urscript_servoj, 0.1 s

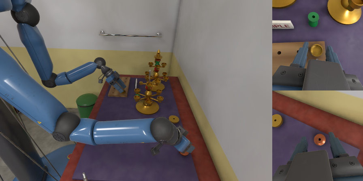R joints 20 31 72 28 -70 -42, 724 -341 84, 63 24 -74, 35 -93 0, 58. L joints 4 -3 115 21 -75 -30, 535 170 62, 59 -31 -75, -46 -89 0, 48. Torso joints 645. Base. Camera 430 -691 596, 19 82 -54, 98 -21 2
servoj([0.3407, 0.5326, 1.2603, 0.4812, -1.2267, -0.7343]) # right
rq_move(97) # right
servoj([0.0721, -0.0607, 2.0100, 0.3688, -1.3149, -0.5235]) # left
rq_move(123) # left
set_torso([0.645])
set_base([0.000, 0.000, 0.0000])

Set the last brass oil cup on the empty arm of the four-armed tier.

servoj([0.3411, 0.5318, 1.2621, 0.4816, -1.2274, -0.7343]) # right
servoj([0.0645, -0.0595, 1.9665, 0.3694, -1.2733, -0.5322]) # left
set_base([0.000, 0.000, -0.0002])
